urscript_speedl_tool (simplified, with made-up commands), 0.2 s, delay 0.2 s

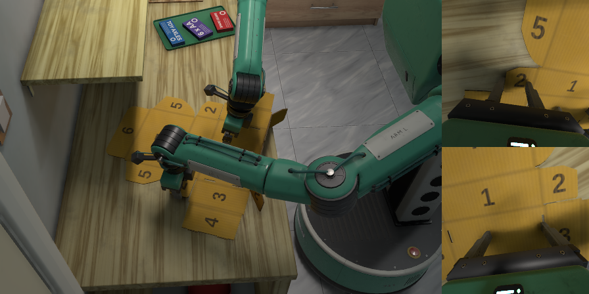R 25 1032 871, -20 98 5, 26 0 97, 110. L -103 1026 692, 4 99 12, 24 -13 96, 46. Base. Camera 1048, 0 78 63, 100 0 0

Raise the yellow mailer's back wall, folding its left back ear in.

right: speedl(in_tool([0.000, 0.000, 0.000, 0.00, 0.00, 0.00]), a=5)
right: rq_move(0)
left: speedl(in_tool([-0.001, 0.022, -0.037, -0.24, -0.01, 0.00]), a=5)
left: rq_move(153)
set_base([0.000, 0.000, 0.00])
